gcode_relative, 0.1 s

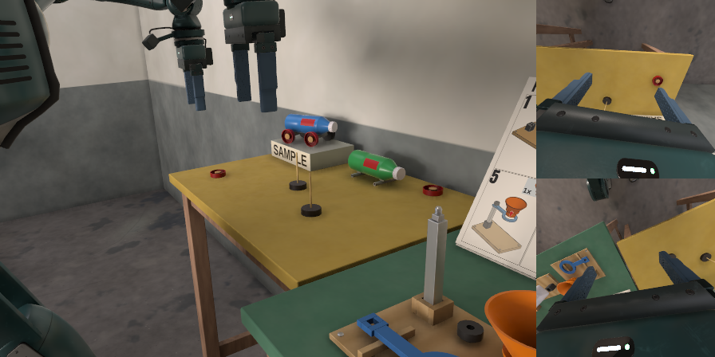R 415 -19 275, 0 0 -100, 0 100 0, 110. L 388 373 228, 0 0 -100, 0 100 0, 110. Base. Camera 247 -608 353, 28 91 -31, 95 -31 -6

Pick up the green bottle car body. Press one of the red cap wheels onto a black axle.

M100 (base) 9.8 8.2 1.0
